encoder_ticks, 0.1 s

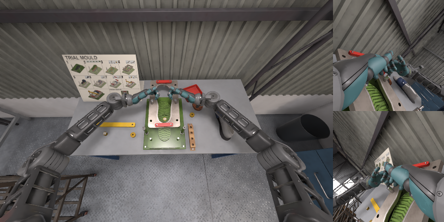R joints 45 37 -58 80 141 -45 -13, 546 -22 147, -45 86 -23, 87 48 9, 0, tips 63 96 80, 23 73 100, 5 76 106, -13 71 100. L joints 43 41 -57 82 143 -45 -14, 545 52 145, -42 -88 -23, -89 45 -10, 0, tips 63 -96 79, 23 -74 100, 4 -77 106, -13 -71 101. Torso joints 340. Base. Head 0 63. Camera 223 0 672, 45 0 -89, 0 -100 0
2554,2466,1384,2961,3649,1535,1904,0,63,96,80,23,73,100,5,76,106,-13,71,100,2539,2511,1394,2981,3674,1534,1887,0,63,-96,79,23,-74,100,4,-77,106,-13,-71,101,340,0,0,2048,2047,2767

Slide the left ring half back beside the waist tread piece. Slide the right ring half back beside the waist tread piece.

2540,2456,1388,2940,3652,1527,1879,0,58,98,79,23,64,94,5,66,100,-12,63,95,2504,2486,1433,2958,3638,1514,1883,0,58,-98,79,22,-65,94,4,-67,100,-13,-63,96,340,0,0,2048,2046,2767
